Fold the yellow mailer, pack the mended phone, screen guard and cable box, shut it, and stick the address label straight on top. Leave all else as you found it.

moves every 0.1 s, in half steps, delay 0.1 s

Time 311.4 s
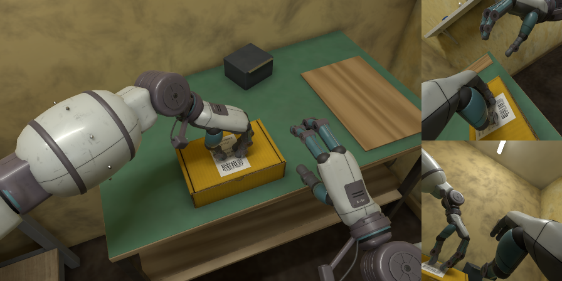C550 R531634350466537586493407537074t521511653i530605655m506605655e667634296 L494658368500600501405500468018t520462653i529424654m506422655e395591279

L507506476
L511508460
L509514468
L505520484
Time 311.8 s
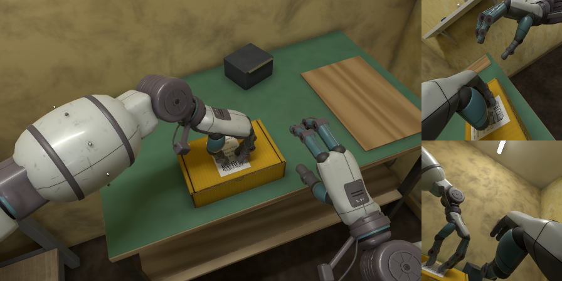C550 R531634350466537586493407537074t521511653i530605655m506605655e667633296 L496658363500600501405500468018t520461652i529424654m506422655e394592277

hold
hold
L500514496
L500504496
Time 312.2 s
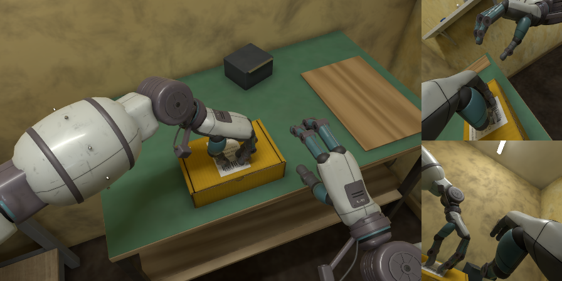C550 R531634350466537586493407537074t521511653i530605655m506605655e667634296 L496658363500600501405500468018t519462652i529424654m506422655e394592277

L498482496t502501501i501497501m500498500e496486500
L494458494t502502501e490474496
L476434485t501505501i500494500m500495500e481466481
L457430473t500501500i500498500m500499500e469466461
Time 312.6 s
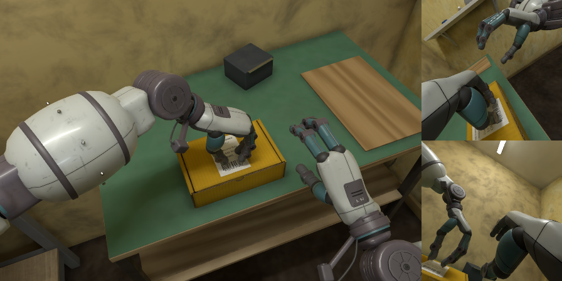C550 R531634350466537586493407537074t521511653i530605655m506605655e667634296 L494651362500600500405500469023t521464653i530421655m506420655e391587275

L433432462t500504500i500496500m500497500e458464441
L419440455t500501500i500499500m500500499e454466428
L416444453t500504500i500496500m500496500e457470424
L421446455t500501500i500500499m500499500e462472429
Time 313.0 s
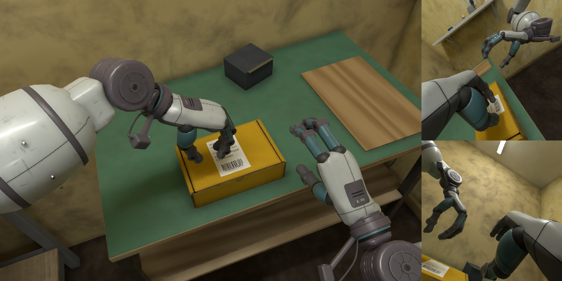C550 R531634350466537586493407537074t521511653i530605655m506605655e667633296 L479637353500600501405500469029t521466653i530417655m506418654e382580261

L431456460t500504500i500497500m500496500e470478437
L441462466t500501500i500499500m500499500e476478445
L449468472t500504500i500495500m500496500
L459474479t500506500i500493500m500494500
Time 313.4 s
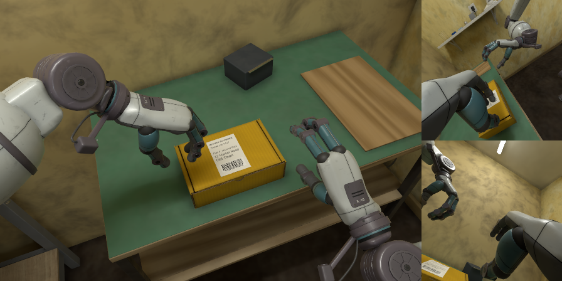C550 R531634350466537586493407537074t521511653i530605655m506605655e667633296 L466628345500600501405500468034t521469653i530415655m506415654e376576248

L476486487t500510500i500490500m500490500
Lt500511500i500489500m500489500
Lt500512500i500489500m500489500
Lt500512500i500489500m500489500
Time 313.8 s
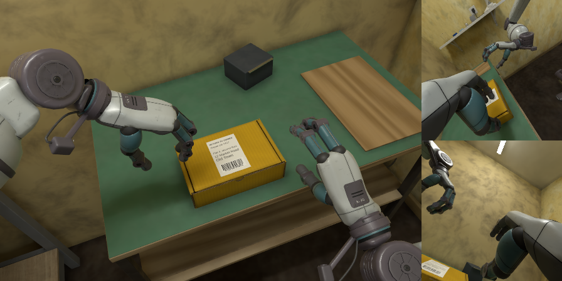C550 R531634350466537586493407537074t521511653i530605655m506605655e667633296 L463626344500600501405500469059t521481653i530402655m506402655e376575246

hold
hold
R500500498
R500500498
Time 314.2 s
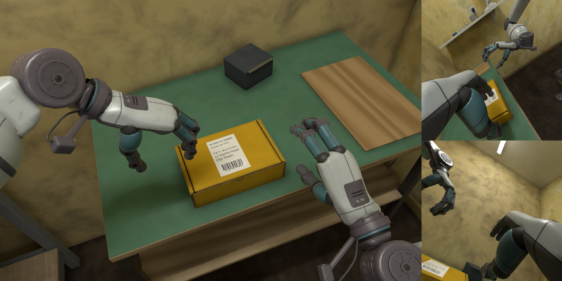C550 R531634350466537586493407537074t521511653i530605655m506605655e667633296 L463626344500600500405500469074t521489653i530395655m506395654e376575246

hold
hold
hold
hold
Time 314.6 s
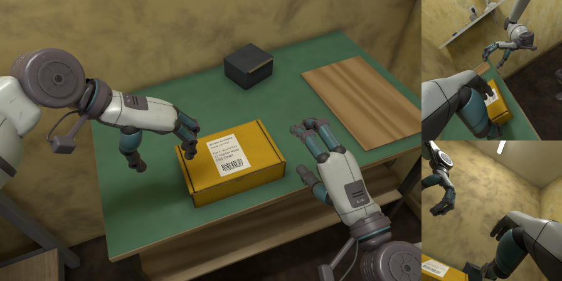C550 R531634350466537586493407537074t521511653i530605655m506605655e667633296 L463626344500600500405500469074t521489653i530395655m506395654e376575246

hold
hold
hold
hold
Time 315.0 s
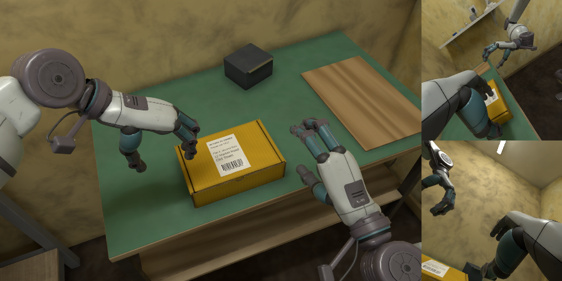C550 R531634350466537586493407537074t521511653i530605655m506605655e667633296 L463626344500600500405500469074t521489653i530395655m506395654e376575246

done
